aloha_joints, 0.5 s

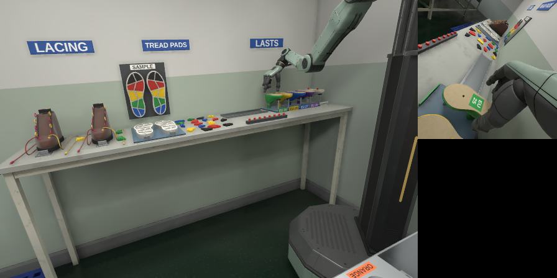R joints 63 44 64 42 -111 -91, 467 -481 966, 6 -1 -100, 74 67 4, 66, tips 19 2 150, 26 114 152, 6 61 123, -13 48 80. Torso joints 671. Base. Camera 292 1084 1111, 38 -87 -31, -92 -38 -7
[1.098, 0.771, 1.115, 0.729, -1.940, -1.591, 0.57, 0.019, 0.002, 0.150, 0.026, 0.114, 0.152, 0.006, 0.061, 0.123, -0.013, 0.048, 0.080, 0.671, 0.000, 0.000, 0.000]

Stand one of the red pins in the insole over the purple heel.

[1.098, 0.771, 1.116, 0.729, -1.940, -1.591, 0.71, 0.019, -0.013, 0.148, 0.019, 0.125, 0.149, 0.008, 0.052, 0.090, -0.013, 0.048, 0.080, 0.671, 0.000, 0.000, 0.000]
